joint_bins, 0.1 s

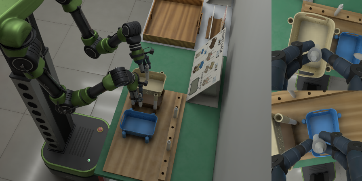R joints -16 10 122 -150 99 -64, 531 -61 1134, 33 -6 -94, -7 -100 4, 8, tips 0 -12 144, 12 12 146, -12 13 146. L joints -13 13 129 30 -105 120, 530 82 1193, 37 7 -93, 13 -99 -2, 8, tips 0 13 144, 12 -12 146, -12 -12 146. Torso joints 771. Base. Camera 762 -953 2483, -16 56 -81, 97 26 -1

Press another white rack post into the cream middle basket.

119 130 132 127 133 132 0 128 128 128 128 128 128 128 128 128 134 121 137 126 126 129 0 128 128 128 128 128 128 128 128 128 128 128 128 128
